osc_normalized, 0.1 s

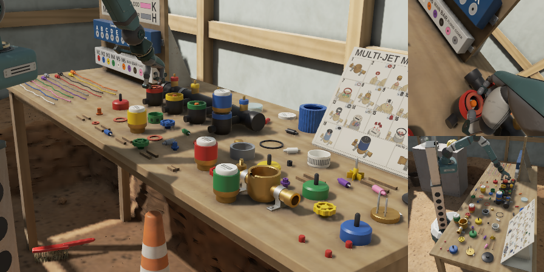R 685 -136 60, 0 0 -100, 97 -24 0, 25, tips 16 19 107, 16 74 107, 6 45 64. Base. Camera -943 -1023 504, 87 37 -32, 39 -92 1

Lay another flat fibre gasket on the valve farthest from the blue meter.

[0.000, 0.000, 0.003, 0.000, 0.000, 0.000, 0.81, 0.000, -0.001, 0.007, 0.000, 0.000, 0.000, 0.000, 0.000, 0.000, 0.000, 0.000, 0.000]
